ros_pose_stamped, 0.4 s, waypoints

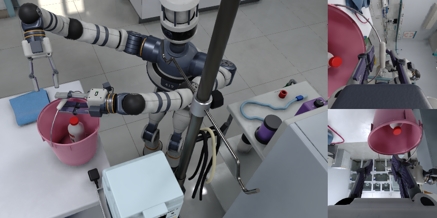R 536 -296 1202, 57 49 -66, -65 76 0, 49. L 566 -211 1192, 24 -95 -17, 1 -18 98, 42. Camera 1047 254 1966, -60 -16 -78, -37 93 8
right_pose: {position: {x: 0.5358, y: -0.2962, z: 1.2017}, orientation: {x: -0.316, y: 0.854, z: 0.143, w: 0.389}}
right_gripper: {position: 0.0495}
left_pose: {position: {x: 0.5662, y: -0.2115, z: 1.1924}, orientation: {x: 0.761, y: 0.083, z: 0.089, w: 0.637}}
left_gripper: {position: 0.0416}

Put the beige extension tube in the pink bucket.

right_pose: {position: {x: 0.5362, y: -0.2946, z: 1.2028}, orientation: {x: -0.340, y: 0.841, z: 0.128, w: 0.401}}
left_pose: {position: {x: 0.5525, y: -0.1537, z: 1.2089}, orientation: {x: 0.769, y: 0.085, z: 0.109, w: 0.624}}
